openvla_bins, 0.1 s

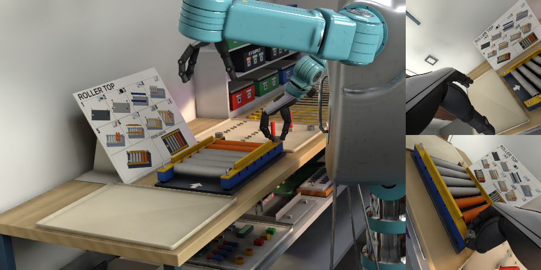R 225 5 2056, 8 96 26, -99 6 10, 17, tips 14 31 124, 21 63 125, 4 62 125. L 16 -141 1621, 8 96 26, 94 2 -34, 96, tips 15 12 123, 21 -106 124, 4 -106 125. Base. Camera 623, -8 -96 -26

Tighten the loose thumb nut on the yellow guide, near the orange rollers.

128 128 128 130 152 135 5 128 128 128 128 128 128 128 128 128 128 128 128 128 128 128 255 128 128 128 128 128 128 128 128 128 128 128 128
